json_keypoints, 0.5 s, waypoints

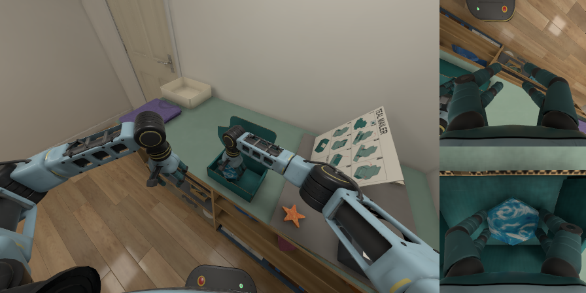R 528 -9 29, -1 0 -100, 50 87 0, 78, tips 19 -47 131, 19 48 131, -19 47 131, -19 -47 131. L 382 197 170, 0 0 -100, 0 100 0, 34, tips 19 25 131, 19 -25 131, -19 -25 131, -19 25 131. Base. Camera 134 9 615, 68 6 -73, 9 -100 0
{"right": {"points": [528.8, -8.6, 149.2, 503.7, -51.5, 29.5, 552.8, 33.6, 29.0], "thumb": [18.5, -46.5, 130.9], "index": [18.6, 47.9, 131.1], "middle": [-18.6, 47.3, 131.1], "ring": [-18.6, -47.0, 131.1]}, "left": {"points": [382.2, 196.3, 290.1, 382.0, 223.6, 170.1, 381.9, 169.7, 170.0], "thumb": [18.6, 24.7, 130.7], "index": [18.6, -25.4, 130.9], "middle": [-18.6, -24.9, 130.8], "ring": [-18.6, 24.9, 131.4]}, "base": [0.0, 0.0, 0.000]}

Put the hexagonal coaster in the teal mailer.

{"right": {"points": [528.5, -9.1, 137.1, 507.5, -45.2, 17.1, 549.7, 26.9, 17.1], "thumb": [18.5, -34.5, 130.9], "index": [18.6, 29.9, 130.8], "middle": [-18.6, 27.9, 130.7], "ring": [-18.6, -27.8, 130.6]}, "left": {"points": [381.7, 196.3, 290.0, 382.0, 223.6, 170.1, 382.0, 169.8, 169.9], "index": [18.6, -25.1, 130.7], "middle": [-18.6, -25.0, 130.8], "ring": [-18.6, 25.5, 130.9]}, "base": [0.0, -0.3, 0.000]}
